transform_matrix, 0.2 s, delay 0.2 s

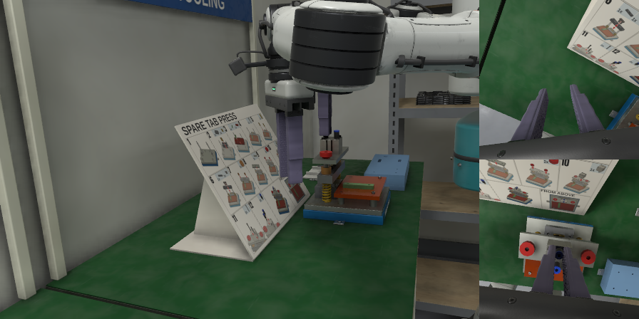R 446 -27 201, 0 0 -100, 22 -98 0, 13. L 360 300 178, 0 0 -100, 75 -67 0, 39. Base. Camera -11 934 370, 59 -78 -22, -80 -60 -6
right matrix: 0.976 0.220 0.002 0.446 0.220 -0.976 -0.002 -0.027 0.001 0.003 -1.000 0.201; gripper: 0.013
left matrix: 0.666 0.746 -0.001 0.360 0.746 -0.666 -0.002 0.300 -0.002 0.000 -1.000 0.178; gripper: 0.039
base: 0.000 0.000 0.000

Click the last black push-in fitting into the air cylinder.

right matrix: 0.975 0.220 -0.001 0.446 0.220 -0.975 -0.005 -0.027 -0.002 0.005 -1.000 0.205; gripper: 0.024
left matrix: 0.664 0.748 -0.002 0.360 0.748 -0.664 -0.002 0.300 -0.003 0.000 -1.000 0.178
